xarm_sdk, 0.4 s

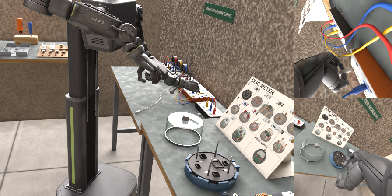R 396 -342 352, 0 0 -100, 98 17 0, 12, tips 14 22 91, 14 57 92, 5 37 62, -8 34 55, -18 33 50. L 472 416 73, 47 79 -38, -87 48 -7, 1, tips 13 -28 90, 16 -46 91, 5 -38 53, -8 -36 47, -18 -35 43. Base. Camera 717 -1281 731, -30 87 -40, 93 36 8
right.set_servo_cartesian([396.1, -342.4, 351.8, 179.8, 0.0, 100.0])
right.set_gripper_position(127)
right.move_thumb(14.3, 22.1, 90.7)
right.move_index(14.3, 56.7, 91.8)
right.move_middle(5.4, 36.7, 62.2)
right.move_ring(-8.0, 33.5, 55.4)
right.move_little(-17.9, 32.6, 50.0)
left.set_servo_cartesian([471.9, 415.6, 72.7, -169.4, 67.2, -109.2])
left.set_gripper_position(11)
left.move_thumb(13.2, -28.5, 90.0)
left.move_index(15.9, -46.4, 91.5)
left.move_middle(5.1, -38.0, 52.8)
left.move_ring(-8.4, -35.6, 47.0)
left.move_little(-18.2, -34.7, 42.8)
base.move(0.0, 0.0, 0.0)

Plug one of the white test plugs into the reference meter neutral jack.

right.set_servo_cartesian([396.2, -342.2, 351.8, 179.7, 0.0, 100.0])
right.set_gripper_position(124)
right.move_thumb(14.3, 21.4, 90.6)
right.move_index(14.9, 56.7, 91.7)
right.move_middle(5.4, 36.8, 62.3)
right.move_little(-17.8, 32.6, 50.1)
left.set_servo_cartesian([471.3, 415.0, 65.1, -169.4, 67.2, -109.3])
left.set_gripper_position(0)
left.move_thumb(15.2, -44.5, 81.0)
left.move_index(18.9, -30.3, 80.5)
left.move_middle(5.1, -38.0, 52.7)
left.move_ring(-8.4, -36.6, 47.0)
left.move_little(-17.6, -33.9, 43.5)
